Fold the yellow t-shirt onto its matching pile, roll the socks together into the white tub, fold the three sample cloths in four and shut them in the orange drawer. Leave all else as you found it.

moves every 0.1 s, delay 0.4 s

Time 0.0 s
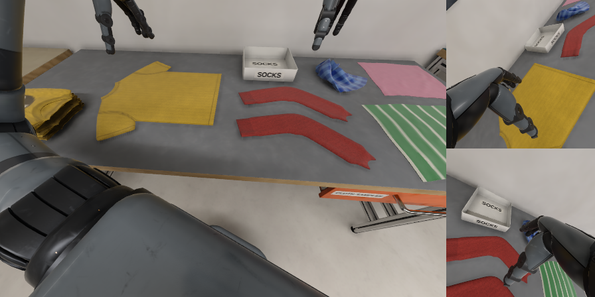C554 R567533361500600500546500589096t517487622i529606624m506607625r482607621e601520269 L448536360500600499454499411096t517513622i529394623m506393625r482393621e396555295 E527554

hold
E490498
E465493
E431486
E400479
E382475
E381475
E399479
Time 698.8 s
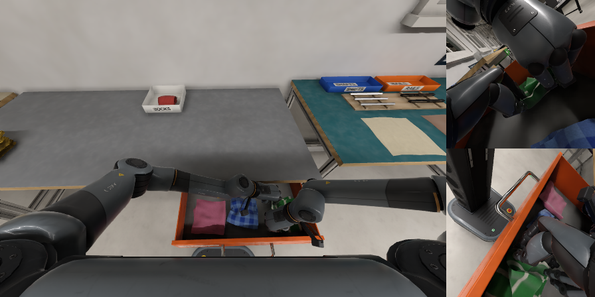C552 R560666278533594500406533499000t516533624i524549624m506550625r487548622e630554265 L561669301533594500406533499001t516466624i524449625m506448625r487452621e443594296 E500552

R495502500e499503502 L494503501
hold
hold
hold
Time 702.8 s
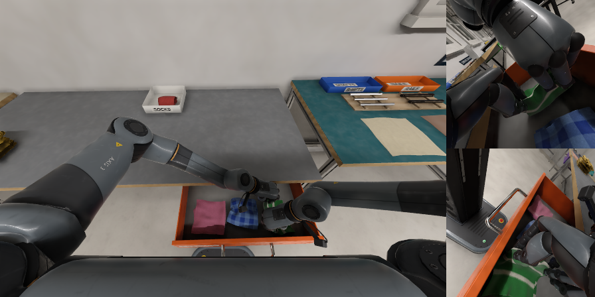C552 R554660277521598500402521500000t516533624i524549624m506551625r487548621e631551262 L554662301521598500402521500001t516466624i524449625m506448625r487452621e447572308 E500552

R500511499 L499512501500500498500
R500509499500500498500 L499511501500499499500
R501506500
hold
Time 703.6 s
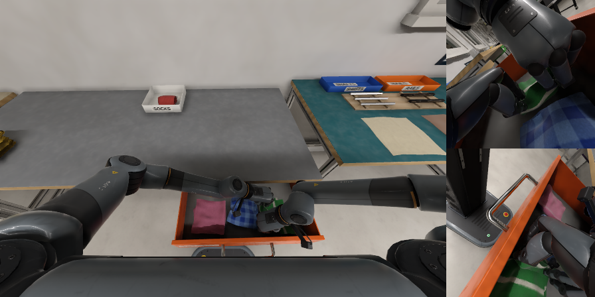C552 R553669277529596501404529500000t516533624i524549624m506550625r487548622e627559269 L553672301529596500404529500001t516466624i524449625m506448625r487452621e440591297 E500552

R500497499500500502500 L500499501500500501500
R499493499500500504500 L499494501500500503500
R498491500499501504500 L498491502500500504500
R497492501499501504500 L497492502500500504500
R496494500500500503500 L495494501500500503500
R494495498500500503500 L494495500500500502500
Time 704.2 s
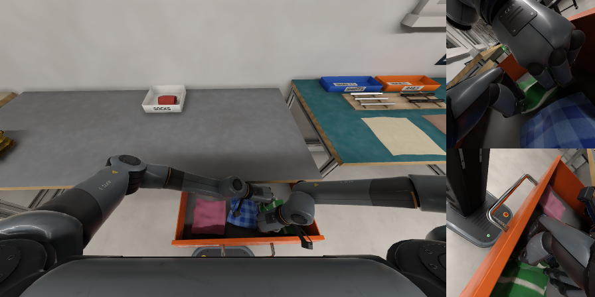C552 R553669277528596501404528500000t516533624i524549624m506550625r487548622e628558269 L553672301528596500404528500001t516466624i524449625m506448625r487452621e440590298 E500552

R492496498 L492496500
R491497499500500501500 L491497500500500501500
R489498499 L489498500
R488498499 L488499500500500501500
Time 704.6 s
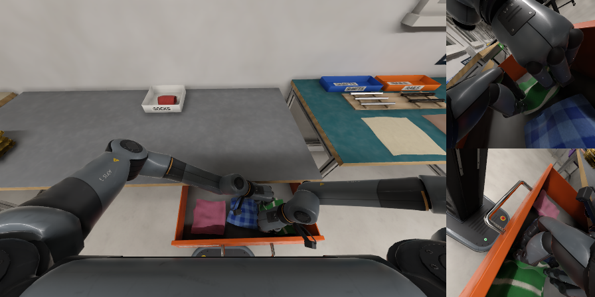C552 R552666277523597500403523500000t516533624i524549624m506550625r487548622e629556267 L551668301523597500403523500001t516466624i524449625m506448625r487452621e442581303 E500552

R490499499 L491499500
L496499501
hold
hold
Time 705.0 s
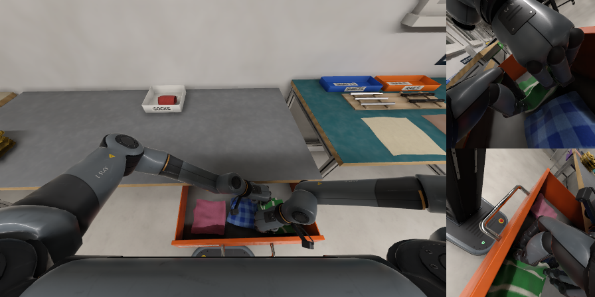C552 R548664277521598500402521500000t516533624i524549624m506550625r487548622e628557268 L548667301522598500402522500001t516466624i524449625m506448625r487452621e440578304 E500552

hold
R501494499500500501500 L501494500
R503488500500500502500 L502488500501500501500
R504485500500500502500e504483495 L504484500501500502500
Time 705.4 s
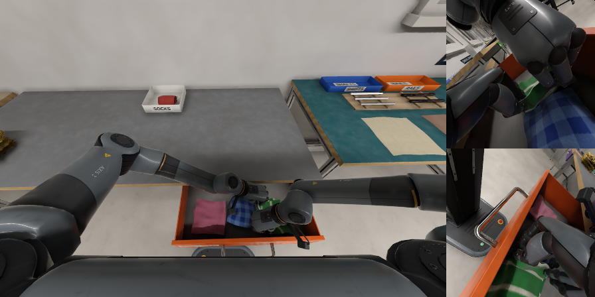C552 R545664277521598500402521500000t516533624i524549624m506550625r487548622e627559269 L545667301521598500402521500001t516466624i524449625m506448625r487452621e438578304 E500552

R506484500e505483492 L506483500500500502500
R507482500500500501500e506483488 L507482501500500502500
R508481500500500502500 L508481500500501502500
R509480500 L509479500
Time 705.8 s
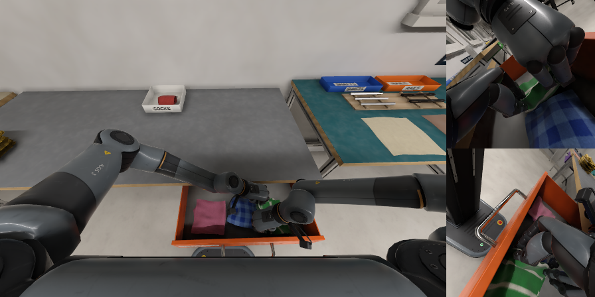C552 R546662277519598500402519500000t516533624i524549624m506550625r487548622e629556268 L546665301521598500402521500001t516466624i524449625m506448625r487452621e439574306 E500552

R511480500 L510479500
R513480500 L513479500
R515479501 L515478500
R517479501500501499500 L517478501500500499500
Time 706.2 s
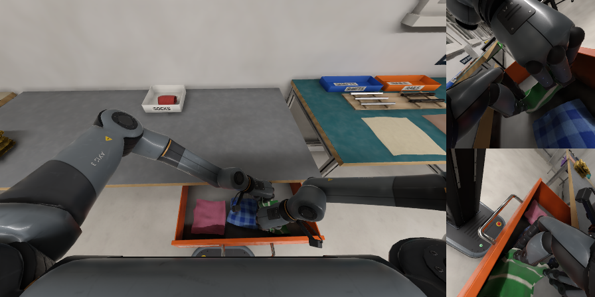C552 R549654277517599500401517500000t516533624i524549624m506550625r487548622e631548263 L549657301518598500402518500001t516466624i524449625m506448625r487452621e445563310 E500552

R519480501500501498500 L519479501
R520483501500500498500 L520482500500500498500
R521486502500500498500 L521485501500500498500
R522490502499500498500 L522490501500500498500
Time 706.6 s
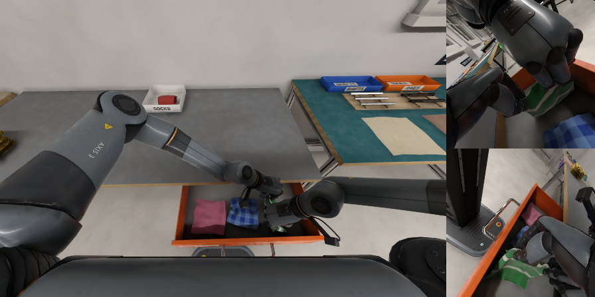C552 R554645277517599500401517500000t516533624i524549624m506550625r487548622e633540253 L554648301517598500402517500001t516466624i524449625m506448625r487452621e450553312 E500552

R523493502499500497500 L522493501500500497500
R523496501500500496500 L523496501500500496500
R523497501500500495500 L523497502500500495500
R522498501500500495500 L521497501500500495500
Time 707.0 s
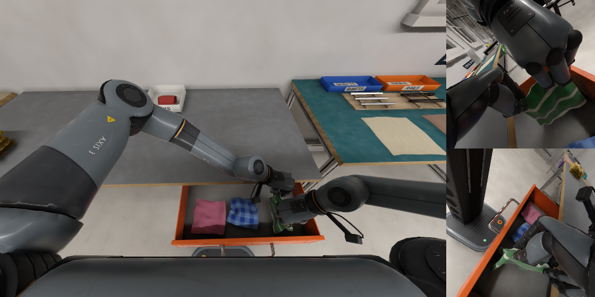C552 R563637278519598500402519500000t516533624i524549624m506550625r487548622e632531241 L563640302520598500402520500001t516466624i524449625m506448625r487452621e457548312 E500552

R521499501500500495500 L520499501500500495500
R519501501500500496500 L518501501501500496500
R516504501500500497500 L516503501500500497500
R514506500500500497500 L514506501500499497500
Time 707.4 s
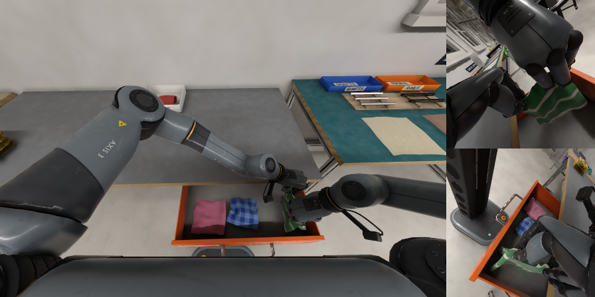C552 R573635278524597500403524500000t516533624i524549624m506550625r487548622e631526234 L573638303525597500403525500001t516466624i524449625m506448625r487452621e462552311 E500552

R512506500500500497500 L511507501
R506504500 L506504501500500498500
R502501500 L501501501500500499500
L499500500
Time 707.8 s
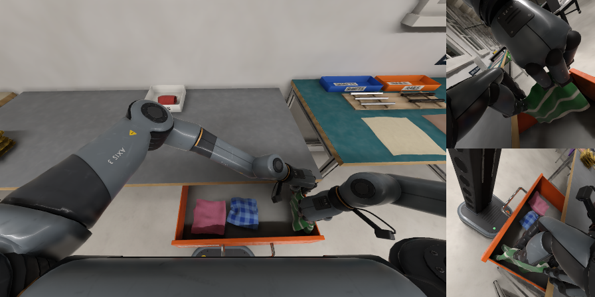C552 R581635279530595500405530500000t516533624i524549624m506550625r487548622e630524232 L581638303530595500405530500001t516466624i524449625m506448625r487452621e465559310 E500552

hold
hold
hold
hold
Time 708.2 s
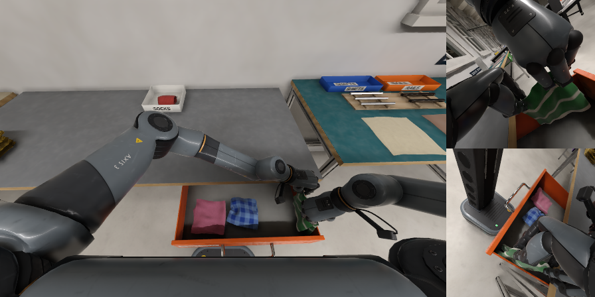C552 R585637279532595500405532500000t516533624i524549624m506550625r487548622e630524232 L584640303532595500405532500001t516466624i524449625m506448625r487452621e466564309 E500552

hold
R499501499
R498504499 L499503500
R497507499 L498507499
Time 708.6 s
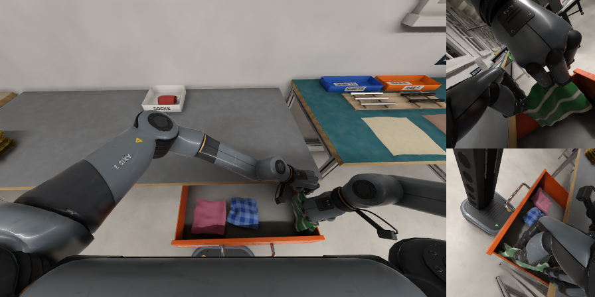C552 R585637279532595500405532500000t516533624i524549624m506550625r487548622e630524232 L584640303532595500405532500001t516466624i524449625m506448625r487452621e466564309 E500552

R496508500 L496509499
R495509500 L495509499
R492508499 L493509499
R490507499 L490508499
